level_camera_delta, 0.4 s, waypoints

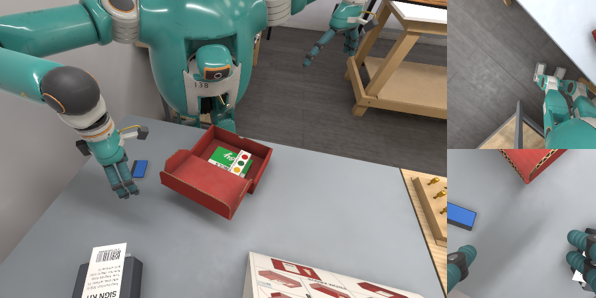R -224 426 266, 1 100 0, 42 -1 -91, 90, tips 0 -54 146, 12 53 146, -12 53 147. L 329 303 612, 0 100 1, -89 0 -45, 126, tips 0 88 137, 12 -88 138, -12 -87 138. Base. Camera 607, 2 78 63, 100 -2 0

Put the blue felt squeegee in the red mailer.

R474526487499507500501t500500500i500500500m500500500 L500500500t500500500i500499500m500500500 B500500500
